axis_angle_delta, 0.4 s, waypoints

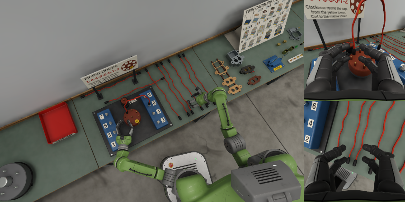R 554 -46 126, 25 37 -89, 57 -80 -18, 40, tips 18 -28 147, 18 28 147, -18 28 147, -18 -28 147. L 480 439 187, 96 -22 -18, -22 -98 0, 23, tips 18 19 146, 18 -19 147, -18 -19 147, -18 19 147. Base. Camera 206 356 1354, 31 -9 -95, -21 -98 3

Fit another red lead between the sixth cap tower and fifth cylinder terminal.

right position: -1.1 -7.3 -2.3; rotation: -0.66 0.58 -0.47 25.0; gripper: 4.0; thumb: 0.0 0.0 0.0; index: 0.0 0.0 0.0; middle: 0.0 0.0 0.0; ring: 0.0 0.0 0.0
left position: 0.0 0.0 0.0; thumb: 0.0 0.0 0.0; index: 0.0 0.0 0.0; middle: 0.0 -0.1 0.0; ring: 0.0 0.0 0.0
base: 0.0 0.0 0.0
